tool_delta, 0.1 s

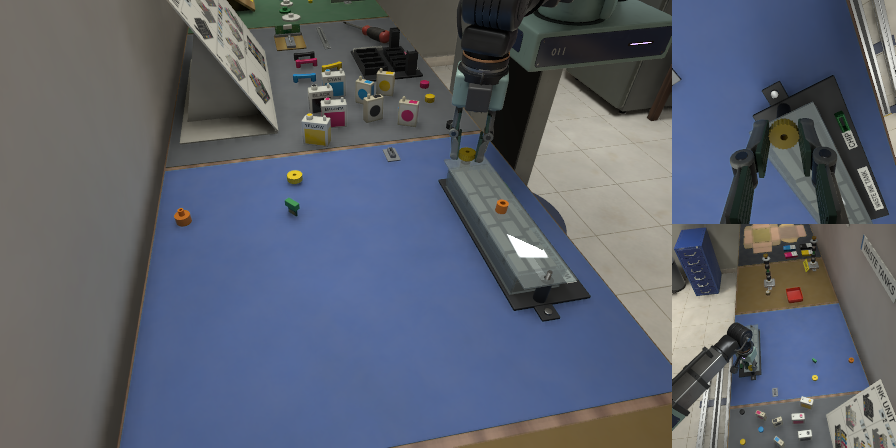R 202 415 642, 0 100 0, 96 0 -27, 26. Base. Camera 480, -2 66 75, 100 2 0

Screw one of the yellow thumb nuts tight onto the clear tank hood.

R500500502500500436515
